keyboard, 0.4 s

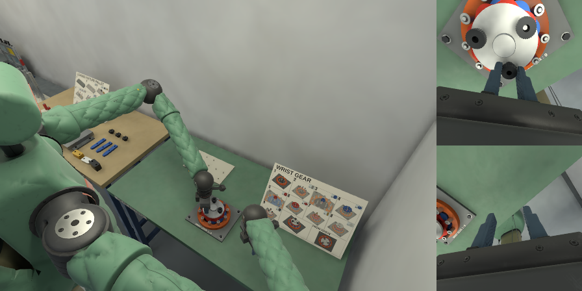R 103 976 483, 0 100 0, 41 0 -91, 48. L -88 1062 718, 0 100 0, 2 0 -100, 25. Base. Camera 1159, -2 67 74, 100 3 0

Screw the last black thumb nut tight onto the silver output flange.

L> e21 z15
